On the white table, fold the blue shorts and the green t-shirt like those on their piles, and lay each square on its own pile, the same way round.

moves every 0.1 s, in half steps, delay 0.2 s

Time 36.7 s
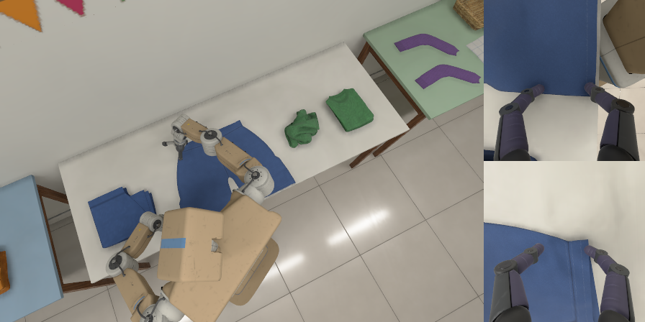C571 R406866389475597495481500598065t500459646i500541647e465777365 L421874292523597511543500410066t500541646i500459647e381788241

R504516495
R504516495e483508474 Le501502498
R505518494e487508475
R507514492 Li500501500
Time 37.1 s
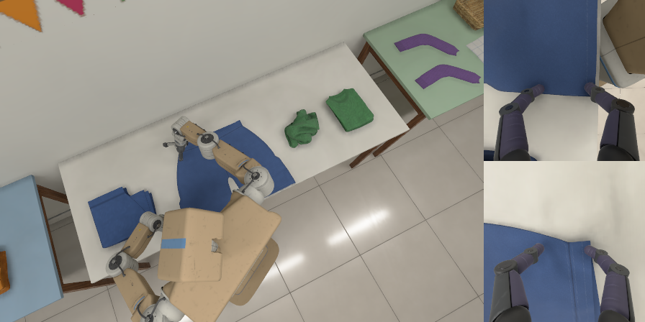C571 R406870389475597495482500598065t500459646i500541647e462778361 L421874292523597511543500410066t500542646i500459647e381789241

R508514491
hold
Lt500501500
Li500501500
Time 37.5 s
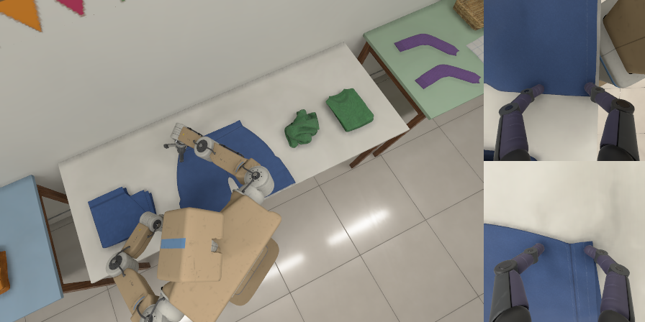C571 R406873389475597495481500598066t500459646i500541647e460780358 L421874292523597511543500410066t500541646i500459647e381788241

hold
R505496494
R505498494
hold
R505498494
Ri500501500
